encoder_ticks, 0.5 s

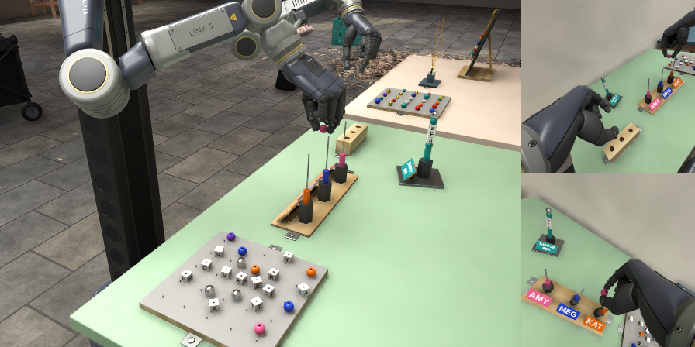R joints 31 40 -71 97 17 -76 50, 525 -60 177, 0 14 -99, 100 1 0, 4, tips 15 33 124, 16 61 125, 6 43 73, -10 40 65, -22 39 59. L joints 68 24 -35 95 62 -92 -31, 451 302 205, 1 -41 -91, -93 33 -15, 18, tips 15 -23 124, 15 -71 126, 6 -43 74, -10 -40 66, -21 -39 59. Torso joints 705. Base. Camera 824 -792 487, -45 76 -47, 86 51 0
2405,2503,1237,3146,2242,1179,2614,4,15,33,124,16,61,125,6,43,73,-10,40,65,-22,39,59,2816,2320,1647,3125,2752,1004,1701,18,15,-23,124,15,-71,126,6,-43,74,-10,-40,66,-21,-39,59,705,0,0,2048

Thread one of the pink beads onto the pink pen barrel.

2145,2557,1277,3020,2190,1164,2779,2,15,35,124,16,60,125,6,43,72,-10,40,65,-22,39,59,2816,2320,1648,3127,2752,1003,1702,18,15,-23,124,15,-70,125,6,-43,74,-10,-40,66,-21,-39,60,704,0,0,2048
